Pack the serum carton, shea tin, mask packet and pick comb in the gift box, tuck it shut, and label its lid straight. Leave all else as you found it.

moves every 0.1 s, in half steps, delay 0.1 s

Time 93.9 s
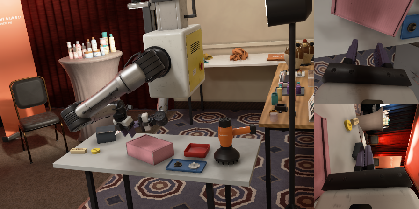C517 R442677722401516500484401501000e503609773 L446673679530592527574495433041e401615592

R601502434500432500500e583486516 L550494539523558475500
R602504437500436500500e575488510 L549498536518554475500
R592506445503442499500e558488507 L546500534515548478500
R578510457503450499500e538492504 L540502532511540481500
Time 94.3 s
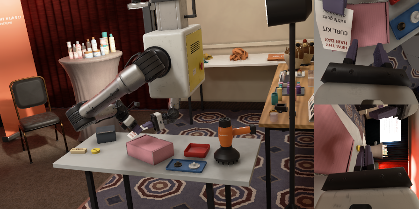C517 R463676709411515456486401494000e520606777 L456672687555580522540497409041e404617600

R553518472500460500500e513498501 L532506526508532484500
R532524484500472500500 L525506518504522486500
R512518492501484498500 L513504510503512495500
L503502503501504498500
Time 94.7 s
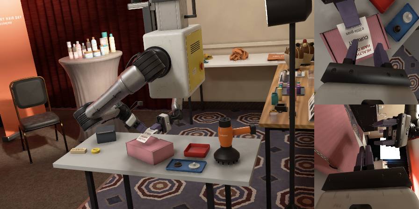C517 R472680703425515436488401490000e524606778 L462673692568572513521498402041e410621608

hold
hold
R500512500 L500520500
R500524500 L500538500
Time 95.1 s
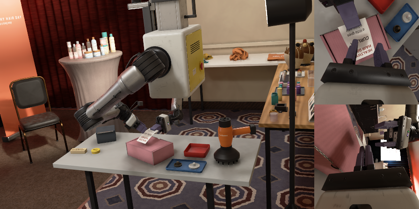C517 R472680703426516435488401490000e523606778 L462673692568572513520499402041e410622609

R502530501500498500500 L502546501499498502500
R501530503 L502546501
R500530504502498501500 L499546502500498500500
R499528502 L500544500
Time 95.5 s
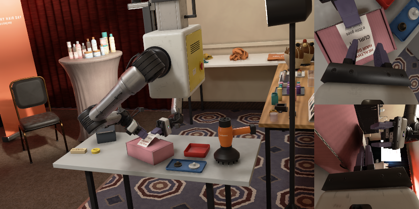C517 R472686704427516434488401490000e521609776 L463683693567573513521498402041e413625610

R500520500 L501538498
R500512500 L500530500
R501504503500500500500 L499522502
L499518502
